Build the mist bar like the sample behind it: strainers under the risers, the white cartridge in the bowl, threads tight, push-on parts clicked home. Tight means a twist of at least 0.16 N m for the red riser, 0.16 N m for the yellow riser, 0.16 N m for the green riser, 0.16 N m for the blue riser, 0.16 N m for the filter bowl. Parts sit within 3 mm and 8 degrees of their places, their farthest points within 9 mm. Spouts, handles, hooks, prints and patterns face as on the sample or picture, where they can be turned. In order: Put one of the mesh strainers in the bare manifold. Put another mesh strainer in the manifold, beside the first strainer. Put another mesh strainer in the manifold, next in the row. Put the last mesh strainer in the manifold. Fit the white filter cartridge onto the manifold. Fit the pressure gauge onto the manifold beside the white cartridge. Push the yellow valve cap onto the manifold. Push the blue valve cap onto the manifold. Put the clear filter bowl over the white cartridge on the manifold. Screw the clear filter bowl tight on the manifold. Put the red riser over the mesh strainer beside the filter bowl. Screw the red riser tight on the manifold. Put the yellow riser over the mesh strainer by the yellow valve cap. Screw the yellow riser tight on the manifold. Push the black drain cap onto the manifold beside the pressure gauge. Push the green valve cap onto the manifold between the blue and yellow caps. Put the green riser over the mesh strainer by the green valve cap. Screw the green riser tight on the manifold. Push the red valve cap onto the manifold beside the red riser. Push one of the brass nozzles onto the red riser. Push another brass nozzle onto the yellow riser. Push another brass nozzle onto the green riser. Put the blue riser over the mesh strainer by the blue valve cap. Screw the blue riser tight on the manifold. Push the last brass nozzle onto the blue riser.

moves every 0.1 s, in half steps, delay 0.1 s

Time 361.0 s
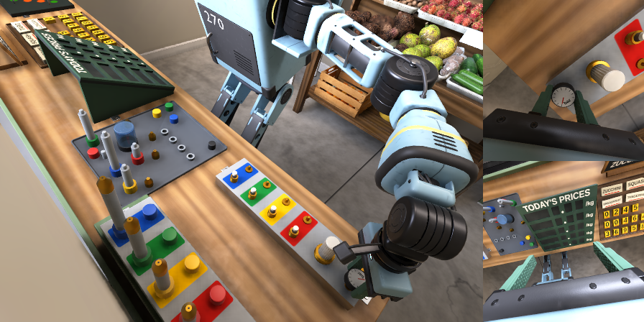C547 R408551461500600499432500573110e391532528 L573630297498600500513500599040e592565371

L500522500
L500526500
L502528501
L502530501
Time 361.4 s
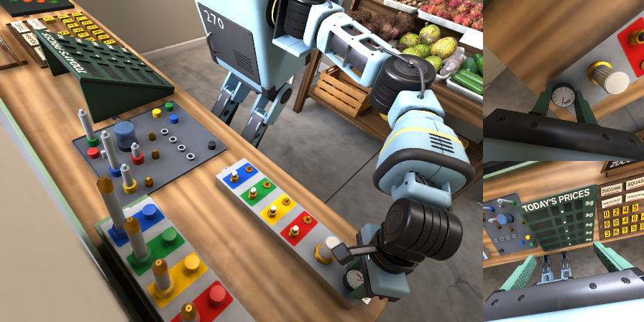C547 R408551462500600499432500573110e390532528 L573630297498600499513501599040e591566371

hold
hold
L501518503503502499500
L501510503
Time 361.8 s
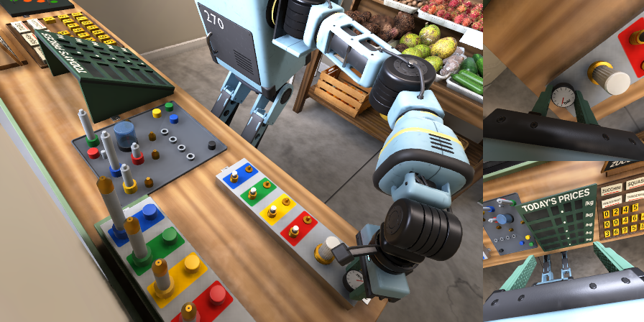C547 R408552462500600499432500573110e390532528 L573631296497600499513501599040e591566371

L501504503
L501498503
L501496503
hold
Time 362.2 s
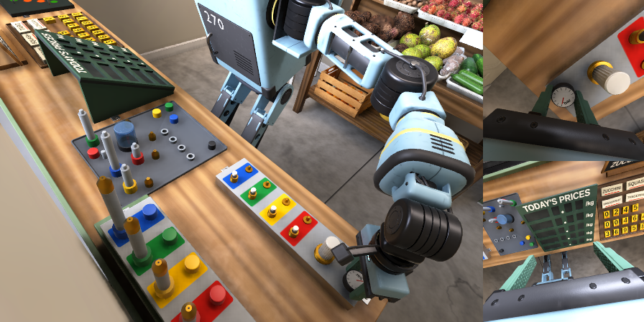C547 R408551461500600499432500573110e391532528 L573631296497600499514501599040e592566371

hold
L500498500500500500500
hold
hold
hold
L500500500
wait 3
L500500500500500500512
hold
